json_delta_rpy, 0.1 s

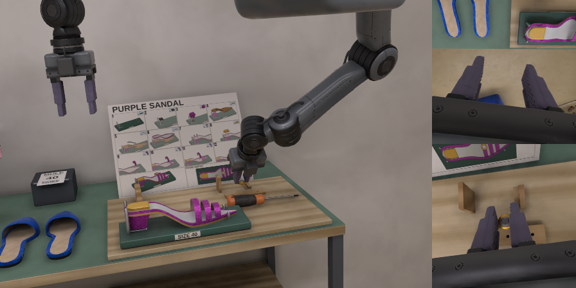R 432 -270 59, 54 -33 -77, -52 -85 0, 20. L 509 175 335, 1 -1 -100, -71 -71 0, 56. Base. Camera -415 716 504, 67 -70 -25, -74 -67 -7

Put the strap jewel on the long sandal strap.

{"right": {"position": {"x": -5.5, "y": 18.9, "z": 4.9}, "rotation": {"roll": 0.4, "pitch": 1.4, "yaw": 7.3}, "grip": 0.00}}
